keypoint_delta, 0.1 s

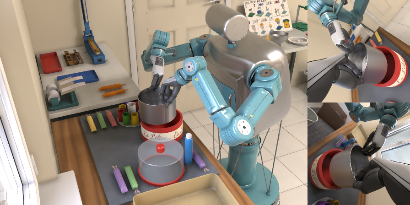R -35 707 1326, -35 94 -4, 9 0 -100, 0, tips 14 40 124, 21 50 125, 4 54 126. L 22 707 1181, -28 94 -21, 60 0 -80, 0, tips 14 -42 124, 21 -53 125, 6 -56 126. Base. Camera 928, -2 51 86, 100 4 0

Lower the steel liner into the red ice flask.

R514503505502500502501500502t507536480i498478488m501487493 L514503506502501500502501500t507464479i499521488m499514493
